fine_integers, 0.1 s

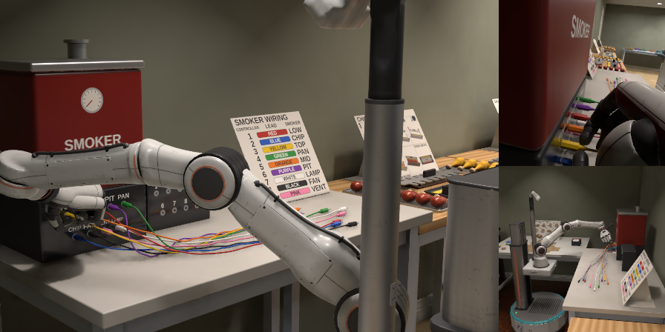R 806 146 93, 51 -27 -81, -7 -96 28, 1, tips 24 51 154, 26 83 156, 9 62 98, -14 56 89, -30 56 81. Base. Camera -615 939 522, 71 -68 -18, -69 -72 0
80611,14634,9317,27439,158,7698,96,2415,5060,15428,2552,8337,15612,910,6234,9820,-1413,5645,8945,-3032,5649,8074,0,0,0

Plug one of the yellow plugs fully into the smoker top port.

79586,14991,10590,27447,158,7663,759,2415,4660,15428,2452,8737,15612,910,6234,10120,-1421,5684,9221,-3032,5549,8474,-1,-2,-1
